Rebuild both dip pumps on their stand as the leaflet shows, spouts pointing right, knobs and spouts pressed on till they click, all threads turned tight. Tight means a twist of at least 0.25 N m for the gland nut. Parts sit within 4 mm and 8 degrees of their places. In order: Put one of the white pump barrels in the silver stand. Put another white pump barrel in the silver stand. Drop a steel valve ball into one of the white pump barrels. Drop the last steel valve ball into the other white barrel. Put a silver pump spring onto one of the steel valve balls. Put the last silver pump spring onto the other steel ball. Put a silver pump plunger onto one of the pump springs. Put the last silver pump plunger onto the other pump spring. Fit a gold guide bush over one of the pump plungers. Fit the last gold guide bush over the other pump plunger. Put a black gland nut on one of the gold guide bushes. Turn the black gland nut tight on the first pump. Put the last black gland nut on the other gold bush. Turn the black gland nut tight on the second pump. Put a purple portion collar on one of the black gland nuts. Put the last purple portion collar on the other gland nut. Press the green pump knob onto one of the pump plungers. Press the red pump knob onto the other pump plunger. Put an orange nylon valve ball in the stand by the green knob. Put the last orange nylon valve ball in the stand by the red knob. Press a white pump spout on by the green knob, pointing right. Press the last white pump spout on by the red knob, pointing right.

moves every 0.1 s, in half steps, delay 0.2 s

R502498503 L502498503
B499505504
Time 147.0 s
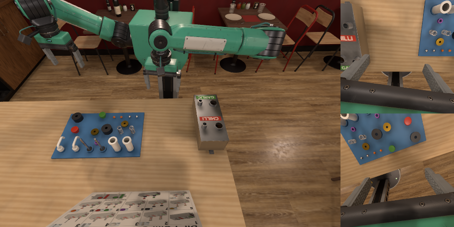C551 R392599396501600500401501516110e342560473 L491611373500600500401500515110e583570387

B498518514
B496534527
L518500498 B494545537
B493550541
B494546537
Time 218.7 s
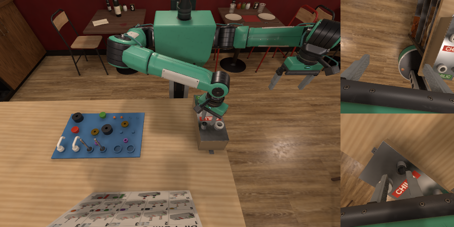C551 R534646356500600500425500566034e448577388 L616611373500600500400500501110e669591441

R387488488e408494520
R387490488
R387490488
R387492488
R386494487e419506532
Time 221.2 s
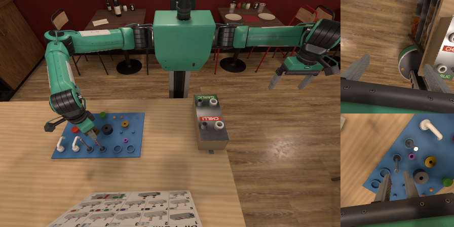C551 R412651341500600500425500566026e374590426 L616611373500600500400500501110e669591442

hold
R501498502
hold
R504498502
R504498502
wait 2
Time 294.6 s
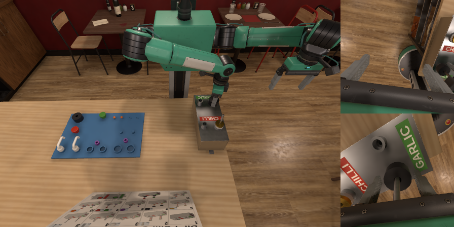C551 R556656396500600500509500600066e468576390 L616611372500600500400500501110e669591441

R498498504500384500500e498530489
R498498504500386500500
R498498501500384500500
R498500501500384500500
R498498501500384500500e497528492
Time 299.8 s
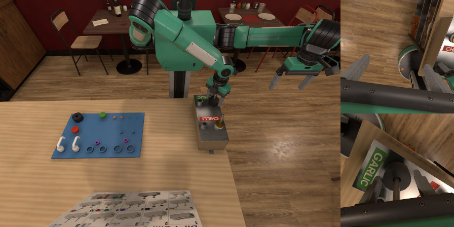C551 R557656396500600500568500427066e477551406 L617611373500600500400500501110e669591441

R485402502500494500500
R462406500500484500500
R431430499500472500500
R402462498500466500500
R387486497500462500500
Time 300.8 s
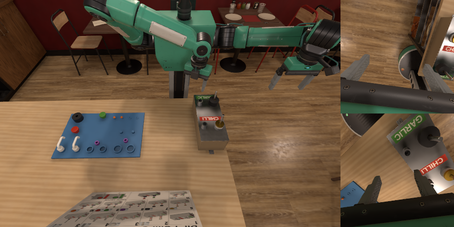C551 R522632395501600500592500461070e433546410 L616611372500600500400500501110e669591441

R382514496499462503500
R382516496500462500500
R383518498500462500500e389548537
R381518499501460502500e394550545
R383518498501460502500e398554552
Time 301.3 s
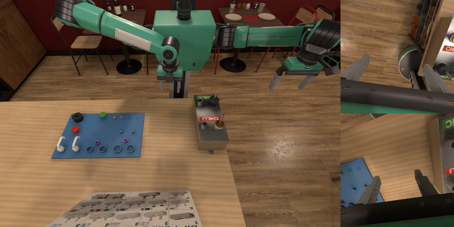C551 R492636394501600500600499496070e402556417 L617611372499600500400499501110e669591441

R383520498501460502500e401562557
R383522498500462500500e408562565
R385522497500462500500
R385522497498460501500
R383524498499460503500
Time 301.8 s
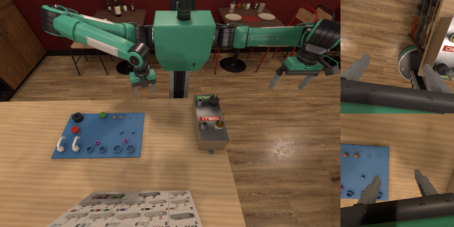C551 R462642394501600501595499531070e376572434 L616611372500600500400500501110e669591441

R385522497499462503500
R385524497500462500500e448566582
R385526497500460500500
R385526497499460503500
R386526496499460503500
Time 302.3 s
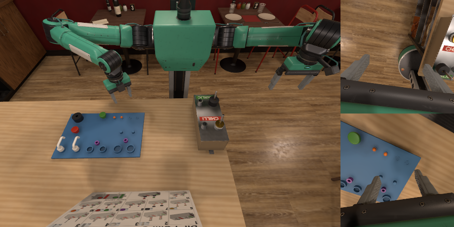C551 R432649393501600500578499563070e360591456 L616611373500600500400500501110e669591441

R385526494500462500500
R385528494500462500500
R386530496499462503500
R386530496499460503500
R386532496498460501500
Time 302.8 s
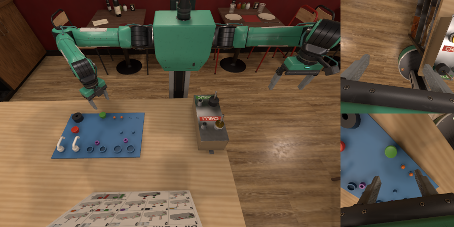C551 R402657392501600500551499586070e355607473 L616611373500600500400500501110e669591441

R391534495498462501500
R397534494499464503500
R410532495499468503500
R427532496498472501500
R447528498498478501500
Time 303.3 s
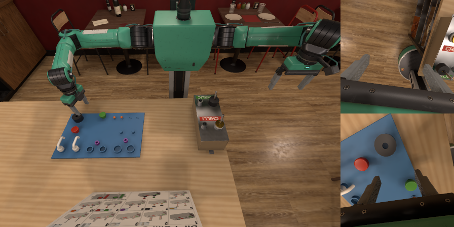C551 R374666391500600500519499598070e355614482 L616611373500600500400500501110e669591441

R468524499498486501500
R485514498500492500500
R496506500
hold
hold
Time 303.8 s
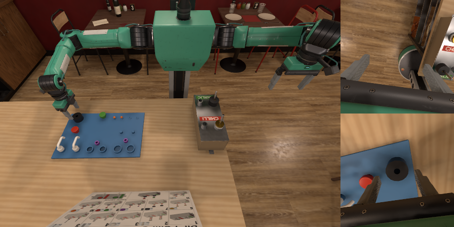C551 R364673390501600500504500600070e355614482 L616611373500600500400500501110e669591441

hold
hold
hold
R503496501
R504496500
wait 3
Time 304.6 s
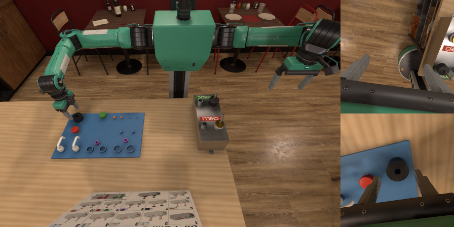C551 R364673390500600500504500600070e355614482 L616611373500600500400500501110e669591441

R499516503
R501536502
R501546502
R501544502
R501530502
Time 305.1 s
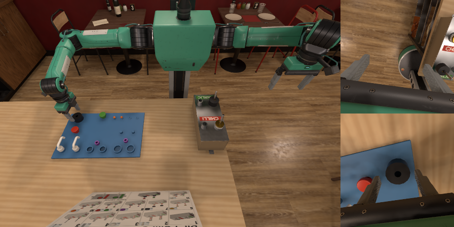C551 R364679390500600500504500600070e355614482 L616611373500600500400500501110e669591441

R501512502
R501500502
hold
R501498502498500501460
R501498502498500501460
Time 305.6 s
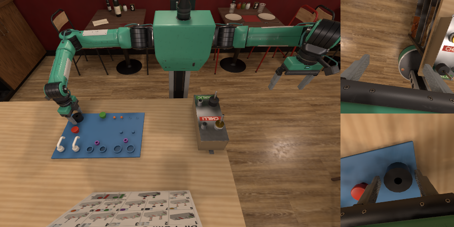C551 R364683390500600500504500600070e355614481 L616611373500600500400500501110e669591441

R501498502500500500460
R499498503500500500490
R501488502500498500490
R504472502500498500490
R523454500500490500500
R553446495500476500500
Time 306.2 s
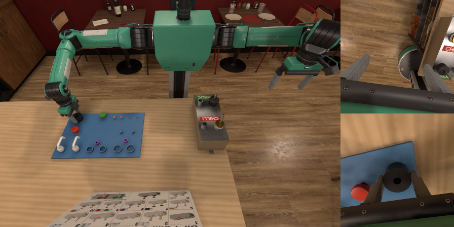C551 R364682390500600500504500600053e355614482 L616611373500600500400500501110e669591441

R582446488501464502500
R598450486501460502500
R602456486500460500500
R601460488499460498500
R603462487501460497500
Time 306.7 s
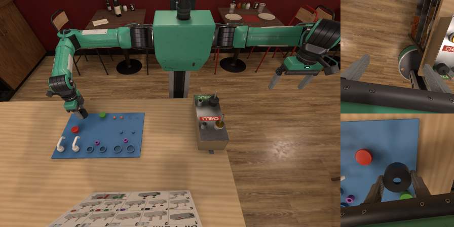C551 R382669387499600500478500598053e355610475 L616611372500600500400500501110e669591441

R602462486502460499500
R605466486500460500500e516458428
R605466486500460500500e519450429
R603464487500460500500
R603466487500460500500
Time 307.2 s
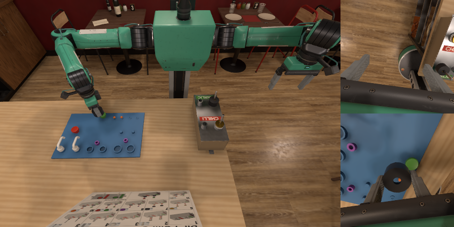C551 R409660383499600500445500583053e358600458 L616611372500600500400500501110e669591441

R605470486499458498500
R605470486501458497500
R604468485502460499500e548454418
R604468485500462500500e555454418
R605470486499460498500e560456422
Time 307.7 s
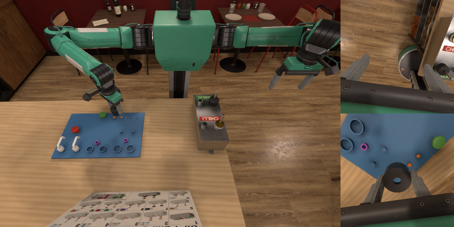C551 R436652379500600500418500557053e368590437 L616611373500600500400500501110e669591441

R605472486499460498500
R605470486499460498500
R602472486500460500500
R605472486500460500500
R605474486500460500500e582474435
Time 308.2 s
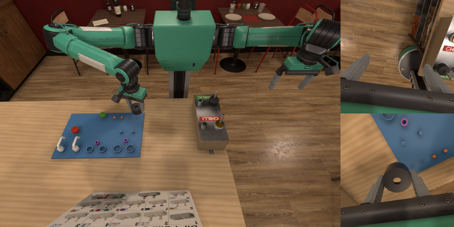C551 R463644374500600500403500524053e385580418 L616611373500600500400500501110e669591441

R605472486499460498500e583476441
R603472487499460498500e585484444
R603474487499460498500e590486448
R604476485500460500500e594490451
R604476485500460500500e599492455
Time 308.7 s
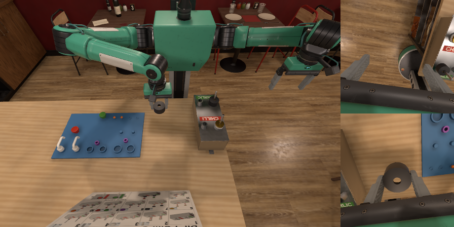C551 R491637370500600500401500488053e407574402 L616611373500600500400500501110e669591441

R605478486499458498500e598498460
R605478486499458498500e598502465
R603478487499460498500e600502471
R603478487499460498500e603502476
R602480486499460498500e605508479
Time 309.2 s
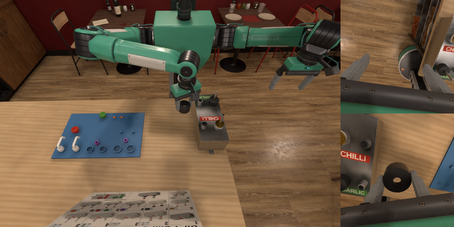C551 R519632365500600500412500453053e433573392 L617611373500600500400500501110e669591441

R604484485500462500500e608510484
R600486487499462498500e607512490
R590490489499466498500e597514496
R576496490499470498500e584516499
R557504493497478499500
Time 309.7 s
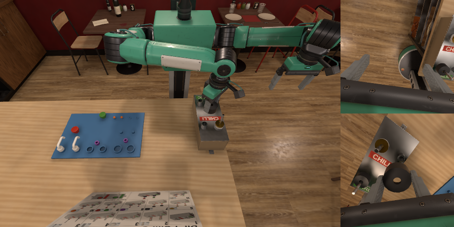C551 R546628361500600501434500425053e460575389 L617611372500600500400500501110e669591441

R536510497497484499500
R516508499499490498500
R503504501
hold
hold
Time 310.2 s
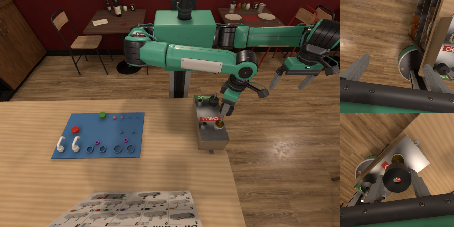C551 R557629359500600500447500415053e469578389 L617611373500600500400500501110e669591441

hold
hold
hold
R495498503
hold
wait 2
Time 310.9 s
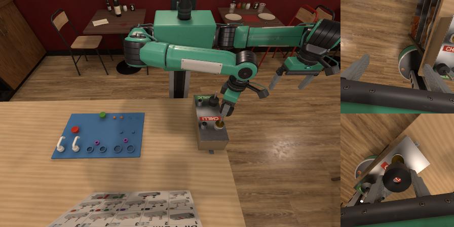C551 R557630359500600500447500415053e469578389 L617611373500600500400500501110e669591441

R495514503
R493536504
R495564503
R497582502
R498580504
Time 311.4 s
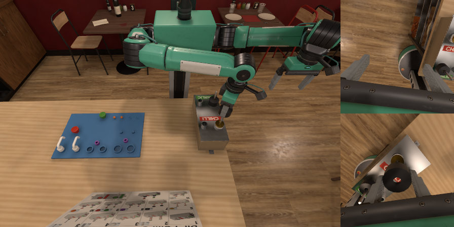C551 R556635359500600500447500415053e468581388 L617611373500600500400500501110e669591441

R497566502
R498546501
R498536504
R499526503
R498522501
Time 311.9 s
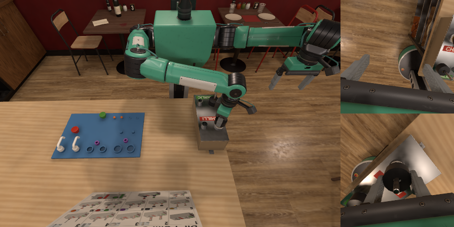C551 R556653359500600500447500415053e467590385 L617611373500600500400500501110e669591441

R498514501e507504500
hold
hold
hold
R497500502500514500500
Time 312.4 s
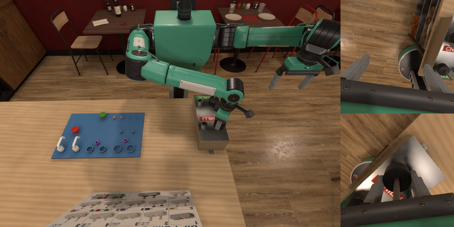C551 R557657359500600500447500415053e468590385 L617611373500600500400500501110e669591441

R497500502500534500500
R499500503500566500500
R499500503500594500500
R499500503500608500500
R499500503500610500500
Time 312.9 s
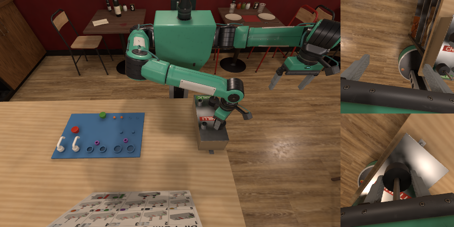C551 R557657359500600500422500437053e468589386 L616611373500600500400500501110e669591441

R499500503500610500500e511480507
R499500503500612500500
R499500503500612500500
R499500503500610500500
R499500503500610500500
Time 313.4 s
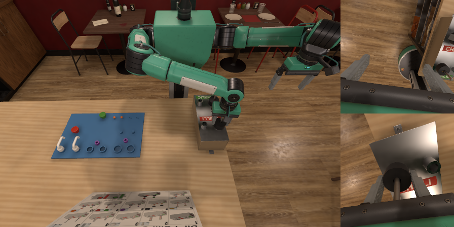C551 R557657359500600500405500532053e470584387 L616611373500600500400500501110e669591441

R501500502500610500500e520480509
R500500500500610500500
R500500500500610500500
R500502500500610500500
R500502500500610500500e520476513
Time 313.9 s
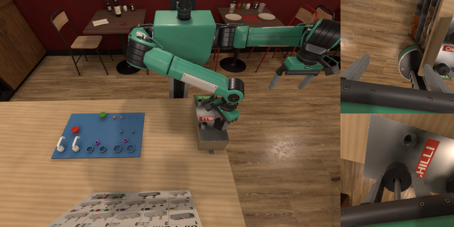C551 R557657359500600500474500597053e472578390 L616611373500600500400500501110e669591441

R498502501500610500500
R498502501500610500500
R498502501500610500500
R497502499500610500500
R497502499500610500500
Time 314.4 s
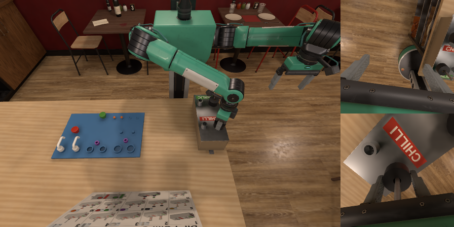C551 R557657359500600500567500574053e476571393 L617611373500600500400500501110e669591441

R497502499500612500500e513494506
R497502499500612500500e502508496
R497502499500610500500e502510496
R497502499500610500500e502510496
R496502500500610500500e504504500
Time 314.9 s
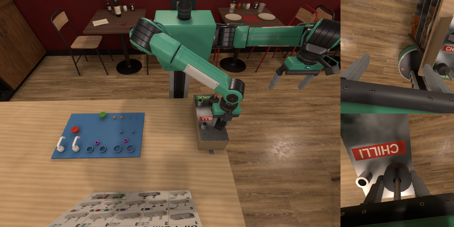C551 R557657359500600500599500484053e478568395 L616611373500600500400500501110e669591441

R497502502500610500500e503504498
R497502502500610500500
R497502502500610500500
R497502502500602500500
R497502502500566500500
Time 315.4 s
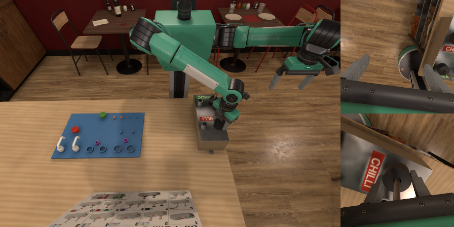C551 R557657359501600500540500408053e479565397 L616611373500600500400500501110e669591441

R497502502501526502500
hold
hold
R496502500500500500513
hold
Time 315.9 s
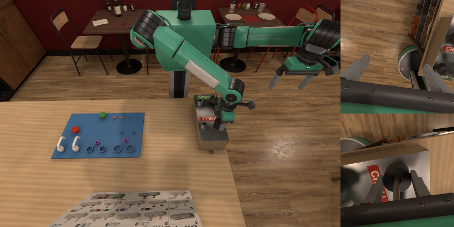C551 R557657359500600500502500400053e481563399 L616611373500600500400500501110e669591441

hold
hold
R499496503500492500500
R499496503500452500500
R499498503500410500500
